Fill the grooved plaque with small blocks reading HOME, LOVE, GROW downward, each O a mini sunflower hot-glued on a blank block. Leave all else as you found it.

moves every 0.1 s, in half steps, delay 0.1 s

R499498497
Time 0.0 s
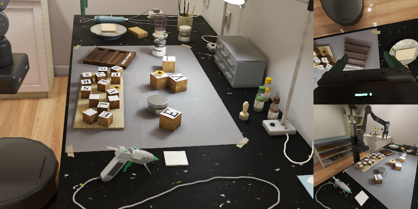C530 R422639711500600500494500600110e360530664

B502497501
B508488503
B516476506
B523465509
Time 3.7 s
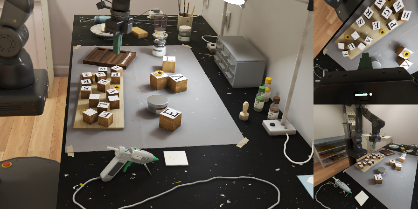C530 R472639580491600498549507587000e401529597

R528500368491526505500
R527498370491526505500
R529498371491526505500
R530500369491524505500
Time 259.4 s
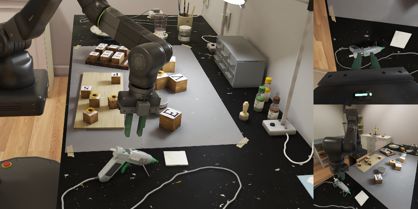C530 R491659486488599496593513534026e439562549

R468498621502502495500
R468498626502502495500
R468498626502502495500
R467500623502502496500
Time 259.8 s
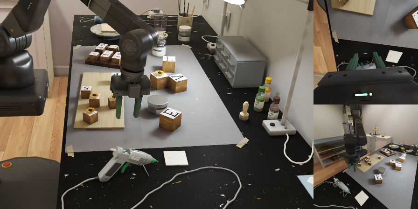C530 R484659511492600496594509533046e431549563

R466504625502502496500
R468518626504502495500
R468534626504502495500
R469546624502502495500
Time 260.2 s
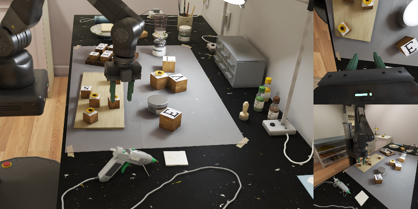C530 R478661538495600498595505532046e424540577

R470550622502502495500
R471540614502502495500
R474524598502502496500
R482510564503502497500
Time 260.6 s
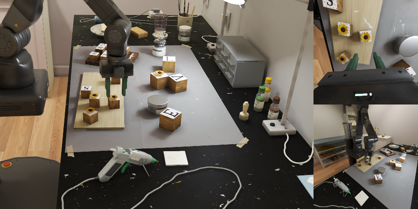C530 R472671564499600499595502530046e423538589

R490502533
R496500514
hold
R500498500
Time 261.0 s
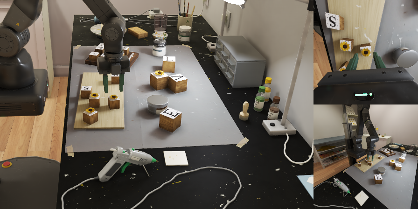C530 R469673574500600500596500530046e421537593

hold
hold
hold
R498512499500498500500
R498526499498496499500
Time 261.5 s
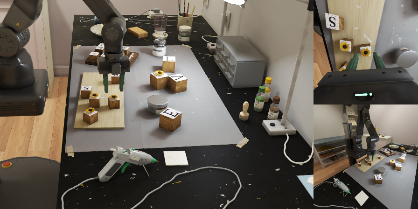C530 R469672574500600500596500530046e421537593

R498540499
R499544502
R497538501
R497526501
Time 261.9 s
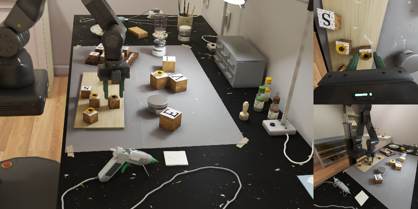C530 R469680574500600500595500531046e428541593

R498512499
hold
hold
R497498501500500500486
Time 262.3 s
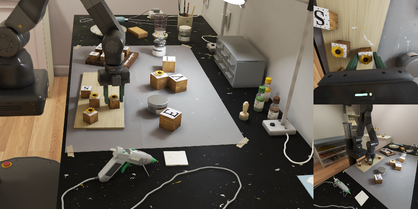C530 R469684574500600499595500531046e431543593

hold
hold
hold
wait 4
R500486500500500500490
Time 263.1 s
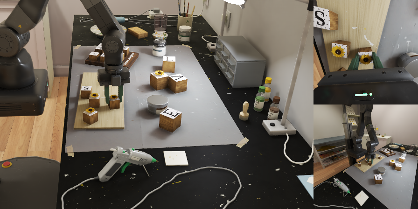C530 R469684574500600500595500531037e431543593

R500470500
R497452501
R497438503
R498430510
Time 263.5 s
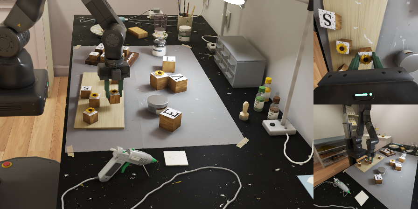C530 R469676574500600500595500531037e426540593

R498434525500504500500
R498456558500508500500
R498480593500512500500
R498494617502516501500
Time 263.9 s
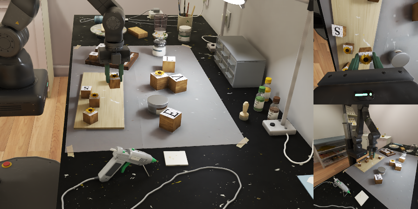C530 R469665583500600499596500527037e415534597

R496498627502518501500
R496500632503518499500
R496500632501518498500
R498500633502518501500
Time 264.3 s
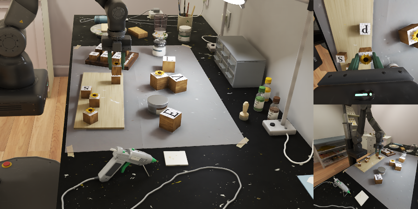C530 R469665611500600499599500514037e412533608

R498502633502518501500
R498502633503518499500
R496500632503518499500
R497498630502518501500
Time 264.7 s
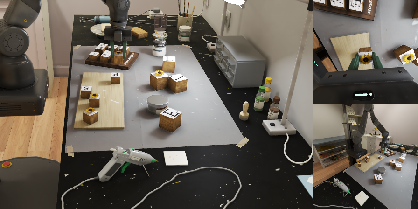C530 R469665639500600499600500501037e411535621

R499500631502518501500
R498500633502518501500
R497500630501518498500
R497500626501518498500
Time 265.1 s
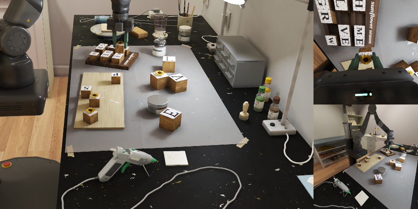C530 R468665668500600499599500487037e412540634

R497502615502516501500
R498514582502512501500
R500526550
R499524522503502499500
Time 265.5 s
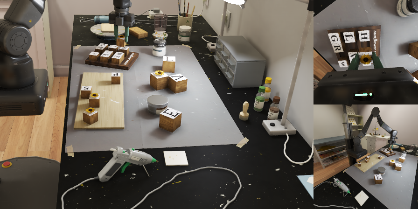C530 R468667690500600499597500477037e413546647

R498518504
hold
R499502497
hold
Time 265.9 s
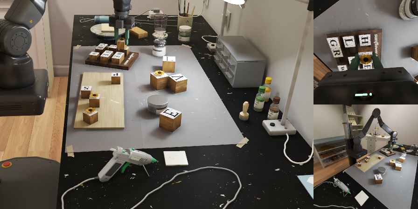C530 R468671692500600500597500477037e414549650

R499500497
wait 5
R498496495
hold
hold
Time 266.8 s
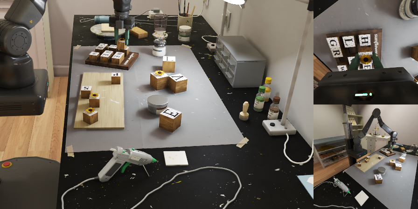C530 R468671691500600500597500477037e414549650

hold
R501512498485500504500
R501524498471500507500
R500522504479500504500
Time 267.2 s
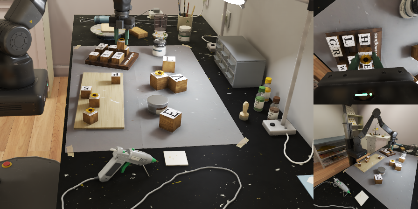C530 R468671691499600496597500477037e415550651

R500508504496500500500
R498504499515500496500
R498510495528500495500
R499518493524500506500
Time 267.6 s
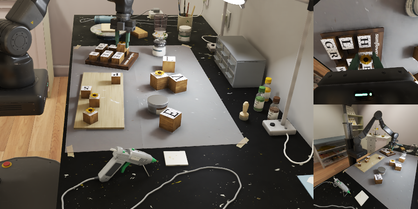C530 R468675692498600491597500477037e416554655

R500524496512500516500
R501524498505500518500
R502516496502500514500
R503508497
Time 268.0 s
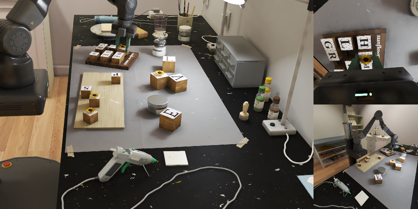C530 R468680691490599502597510477037e421555653

R504504495500502500500
R500504496498502486500
R497506497494500473500
R494508499494498478500
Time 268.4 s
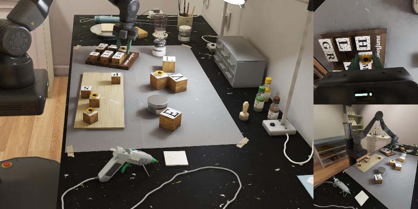C530 R469682691490600502597510476037e422556654

R496508500
R498504499
R498500499500500500510
R496498498500500500509
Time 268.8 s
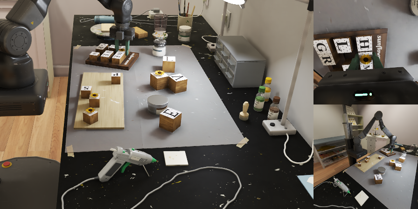C530 R469684691500600500597500477037e419555655

hold
hold
hold
hold
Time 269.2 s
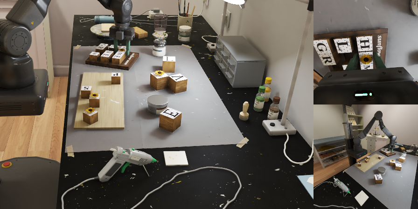C530 R468684691500600499597500477046e419555655

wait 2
R501490498
R499478497
R498462499
R499452497
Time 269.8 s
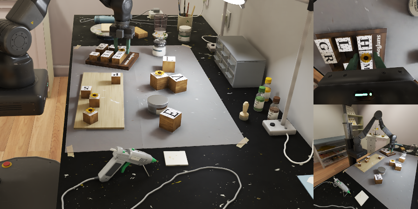C530 R468681691500600499597500477046e418554654

R497448488
R494450473
R490466439500496500500
R486486404500492500500
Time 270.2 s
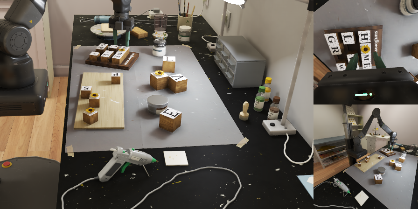C530 R468670687500600500597500477046e414548649

R483498381500492500500
R481500371500492500500
R479498366500490500500
R479498366500490500500
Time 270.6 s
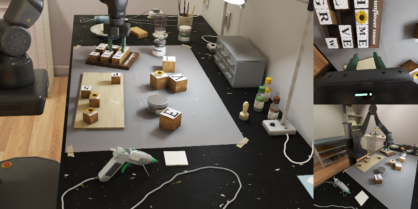C530 R464670661500600500599500484046e412541636

R479498366500490500500
R480498367500490500500
R480498367498490499500
R480500367498490499500
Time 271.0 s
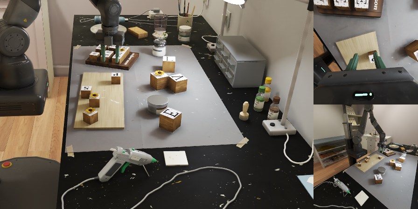C530 R460670632500600501600500491046e410535621

R480500367498490499500
R480500367497490501500
R480498367497490501500
R481500369498490499500
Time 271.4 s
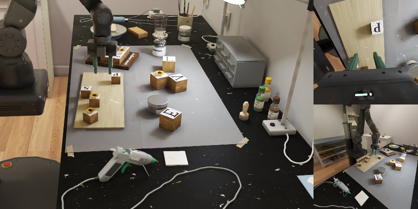C530 R455670603500600501600500499046e408532608

R483508376498492499500
R485514391497492501500
R489512425
R495506461498498499500
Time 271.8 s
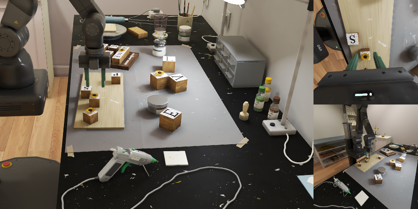C530 R451672578500600501600500505046e410532596

R498502484
hold
R500500500
hold
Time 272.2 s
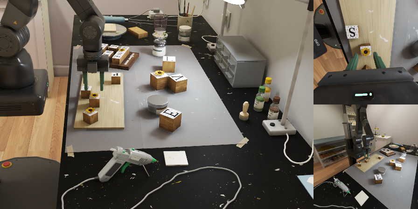C530 R451672575500600500600500506046e411532594

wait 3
R499500502
hold
R499500502
R499500502
hold
hold
R500512500
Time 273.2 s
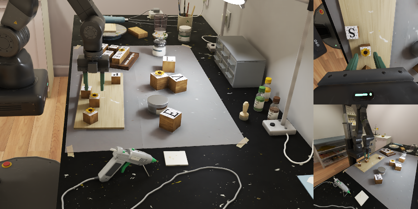C530 R451673575500600500600500506046e411532594

R500526500
R500540500
R497546501
R497538501
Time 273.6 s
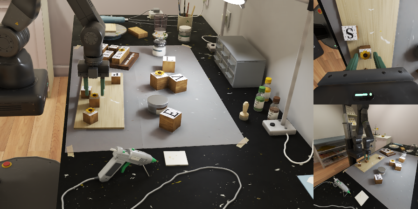C530 R451679575500600500600500506046e417535594

R500524500
R500512500
hold
hold
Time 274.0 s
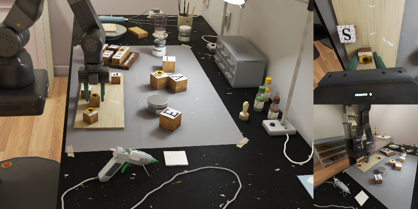C530 R451684575500600500600500506046e425539593

R497498501500500500485
hold
hold
hold
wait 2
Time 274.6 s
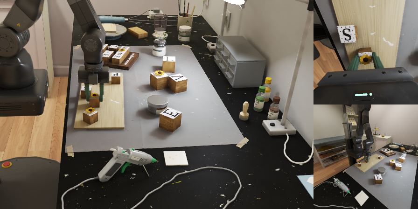C530 R451684575500600500600500506037e424539593

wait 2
R500486500500500500490
R500470500
R498452499
R497438501
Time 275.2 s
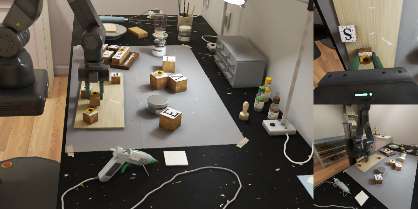C530 R451681575500600500600500506037e421537593

R498432510
R499434526
R502456560500504500500
R502482595500508500500
